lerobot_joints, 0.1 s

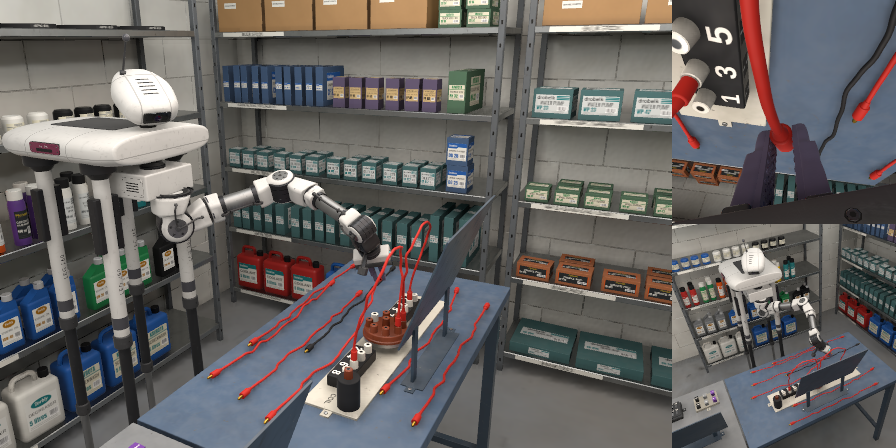R joints -52 106 106 79 -81 -89 44, 830 260 125, 3 51 -86, -93 -29 -21, 15. Torso joints 672. Base. Camera 1472 -1234 835, -45 84 -31, 88 47 -1
{"j1.pos": -51.7, "j2.pos": 106.0, "j3.pos": 106.2, "j4.pos": 78.8, "j5.pos": -80.6, "j6.pos": -88.8, "j7.pos": 43.5, "grip.pos": 14, "t1.pos": 672.1, "forward.pos": 0.0, "left.pos": 0.0, "turn_left.pos": 0.0}

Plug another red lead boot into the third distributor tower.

{"j1.pos": -53.6, "j2.pos": 106.1, "j3.pos": 102.3, "j4.pos": 79.8, "j5.pos": -83.4, "j6.pos": -87.4, "j7.pos": 37.0, "grip.pos": 0, "t1.pos": 672.1, "forward.pos": 0.0, "left.pos": 0.0, "turn_left.pos": 0.0}
